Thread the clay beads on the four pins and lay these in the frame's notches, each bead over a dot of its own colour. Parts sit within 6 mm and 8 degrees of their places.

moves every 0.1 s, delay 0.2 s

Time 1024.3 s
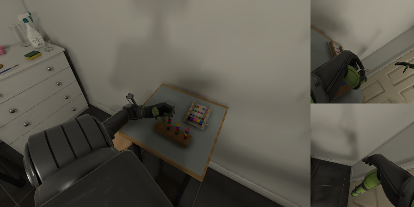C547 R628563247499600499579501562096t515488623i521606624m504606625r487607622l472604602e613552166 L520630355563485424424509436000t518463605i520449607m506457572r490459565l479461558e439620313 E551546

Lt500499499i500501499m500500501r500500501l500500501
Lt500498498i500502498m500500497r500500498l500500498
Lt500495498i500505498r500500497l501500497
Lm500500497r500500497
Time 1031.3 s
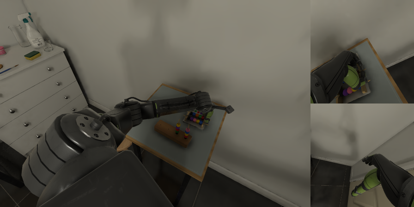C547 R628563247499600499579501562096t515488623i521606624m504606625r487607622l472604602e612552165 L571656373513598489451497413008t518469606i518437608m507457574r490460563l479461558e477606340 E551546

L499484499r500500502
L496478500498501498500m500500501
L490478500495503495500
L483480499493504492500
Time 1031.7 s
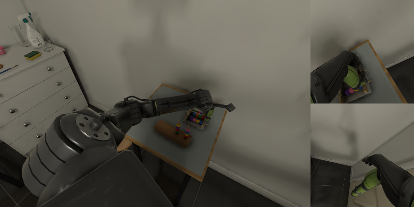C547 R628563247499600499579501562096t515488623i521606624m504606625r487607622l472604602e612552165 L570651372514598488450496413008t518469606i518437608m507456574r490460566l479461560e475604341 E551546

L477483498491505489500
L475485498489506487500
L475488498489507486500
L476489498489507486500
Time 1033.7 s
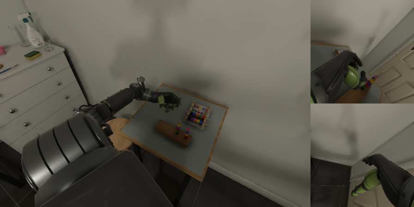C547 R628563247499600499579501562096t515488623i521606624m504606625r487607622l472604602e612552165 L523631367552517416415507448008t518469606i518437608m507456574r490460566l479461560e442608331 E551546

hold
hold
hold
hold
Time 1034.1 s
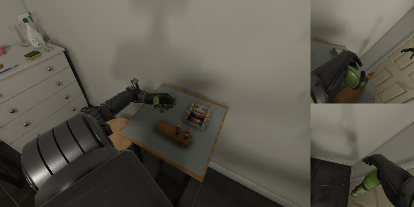C547 R628563247499600499579501562096t515488623i521606624m504606625r487607622l472604602e612552165 L520630366551510414414509450008t518469606i518437608m507456574r490460566l479461560e443609331 E551546

L504499491496501498500e499502498
L509499483492501496500
L512501478489501494500
L513500475488501492500e510522480
L514500474489501493500e509521478
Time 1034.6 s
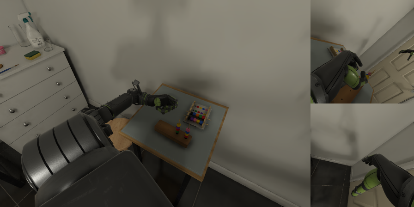C547 R628563247499600499579501562096t515488623i521606624m504606625r487607622l472604602e613552165 L521630363550504414414508450008t518469606i518437608m507456574r490460566l479461560e443610330 E551546

L513500476493501496500
L511499480496500498500
L508499484
L504499490
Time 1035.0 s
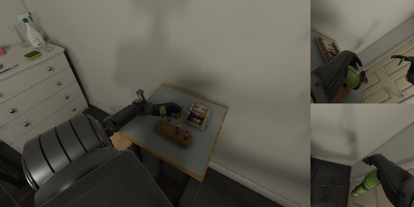C547 R628563247499600499579501562096t515488623i521606624m504606625r487607622l472604602e612552166 L527630352548486414414508450008t518469606i518437608m507456574r490460566l479461560e446618322 E551546

hold
hold
Lt500495500i501505500
hold
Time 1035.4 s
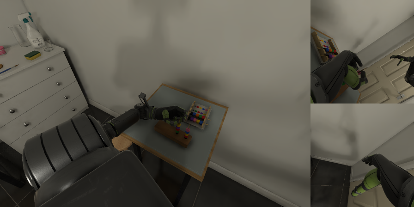C547 R628563247499600499579501562096t515488623i521606624m504606625r487607622l472604602e612552166 L530630348549484414414508450008t518469606i518437608m507456574r490460566l479461560e445620319 E551546

L499500500i501505500
Li500505500
Li500505500
Lt500499500i500505500
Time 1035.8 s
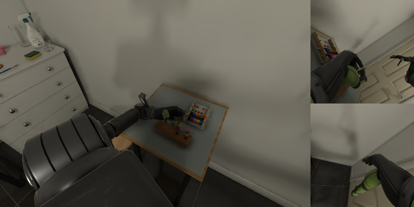C547 R628563247499600499579501562096t515488623i521606624m504606625r487607622l472604602e612552166 L529630349549484414414508450000t518464606i519442608m507456574r490460566l479461560e445620319 E551546

Lt500498500i501505500
Lt500497500
Lt500500499i500501499
Lt500498498i500502498m500500498r500499498l500500498
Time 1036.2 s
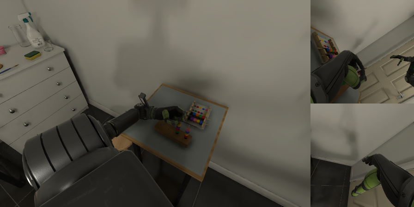C547 R628563247499600499579501562096t515488623i521606624m504606625r487607622l472604602e612552166 L530630348549484414414508450000t518463607i519448609m507456574r490460566l479461560e445620319 E551546

Lt500497497i500503497m500500497r500500497l501500497
Lm500500497r500500497
Lt501496499i501504498m500500497r500500497l501499497
Lm500500497r500500497
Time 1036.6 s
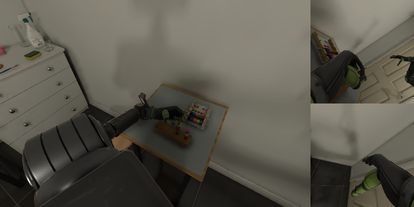C547 R628563247499600499579501562096t515488623i521606624m504606625r487607622l472604602e612552166 L530630348549484414414508450000t518463605i519449607m507456572r490460564l479461557e445620319 E551546

Lt500496499m500500497r500500497l500500498
Lm500500497r500500497l500500498
L500498499m500500497l500500498
L500495499m500500497r500499497l500499498
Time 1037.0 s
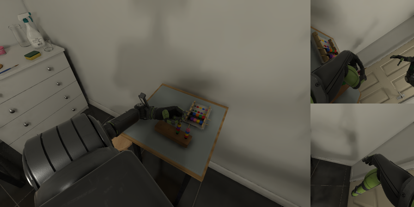C547 R628563247499600499579501562096t515488623i521606624m504606625r487607622l472604602e612552166 L529630348549484414414508450000t518462606i520449607m507456568r490460560l479460554e445620319 E551546

L499493499
L499494499m500500497l500499499
Lm500499498r499499499l500499499
hold
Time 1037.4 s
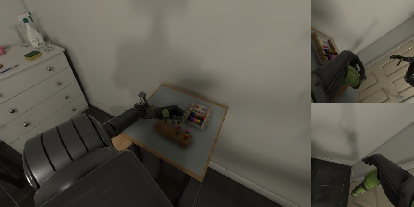C547 R628563247499600499579501562096t515488623i521606624m504606625r487607622l472604602e612552166 L529628348548484414414508450000t518462606i520449607m507456565r491459557l479459552e444619319 E551546

hold
L500489499m500500499r500498499
L500478499
L501474500501500500500
L503476503502500502500
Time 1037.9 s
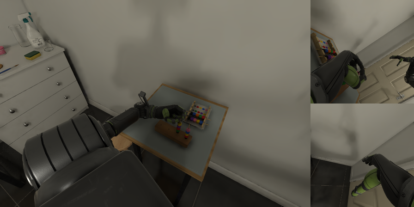C547 R628563247499600499579501562096t515488623i521606624m504606625r487607622l472604602e612552166 L530625348549484414414508450000t518462606i520449607m507455563r490458556l478459551e442618319 E551546

L508484508505499505500
L513495512508497508500
L517502515510496511500
L518505516512496512500e502486519
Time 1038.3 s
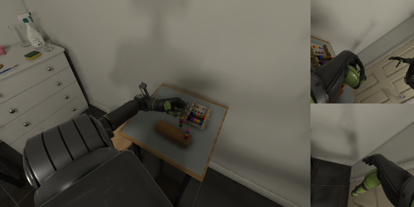C547 R628563247499600499579501562096t515488623i521606624m504606625r487607622l472604602e613552166 L533617351550492414414506449000t518462606i520449607m507455562r490457556l478459551e441615323 E551546

L517507515512495513500
L515508514512495513500
L515508513513495513500
L515507512513496513500
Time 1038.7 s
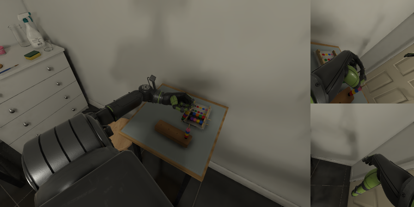C547 R628563247499600499579501562096t515488623i521606624m504606625r487607622l472604602e612552166 L540621358555516418417500444000t518462606i520449607m507455562r490457556l478459551e442609331 E551546

L515507511512496513500
L515508511512495513500
L515508511513495513500
L514508511513495514500
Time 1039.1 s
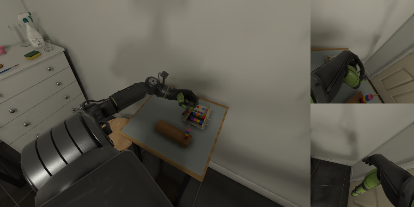C547 R628563247499600499579501562096t515488623i521606624m504606625r487607622l472604602e612552166 L547625363554538425420496440000t518462606i520449607m507455562r490457556l478459551e444604335 E551546

L514509510512495514500
L515509510512496513500
L515510511513496513500
L515510511513495513500
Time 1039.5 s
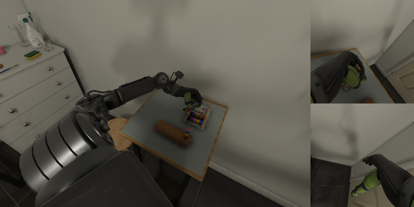C547 R628563247499600499579501562096t515488623i521606624m504606625r487607622l472604602e612552166 L554631369548564440427492432000t518462606i520449607m507455562r490457556l478459551e449598342 E551546

L515511510513495513500
L515511510512496513500
L516512511512496513500
L517514511513496513500
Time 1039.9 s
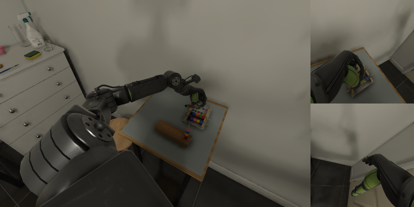C547 R628563247499600499579501562096t515488623i521606624m504606625r487607622l472604602e612552165 L560637375537582457433491426000t518462606i520449607m507455562r490457556l478459551e458596345 E551546

L517515511513496513500
L515515511512496513500
L512513508510496510500
L508511505508497507500
